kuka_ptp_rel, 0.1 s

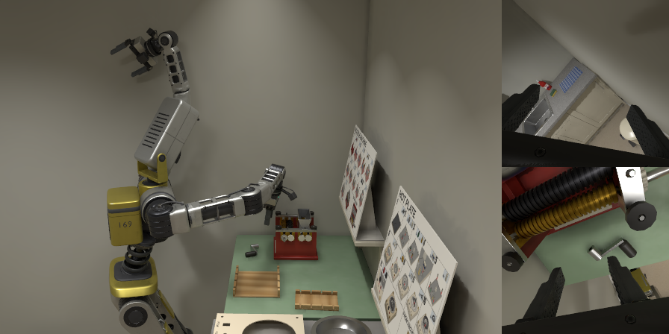R joints 96 -1 -90 57 -74 87 85, 493 72 1003, -10 18 -98, -45 -88 -12, 55. L joints 150 -9 12 43 14 104 119, -21 277 1624, -78 47 -42, 59 31 -75, 110. Torso joints 408. Base. Camera -58 -1789 1806, 24 93 -29, 97 -25 -1

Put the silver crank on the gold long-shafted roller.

R: PTP_REL {A1 -0.82, A2 -1.25, A3 -1.67, A4 2.36, A5 -2.12, A6 -0.95, A7 -3.11}
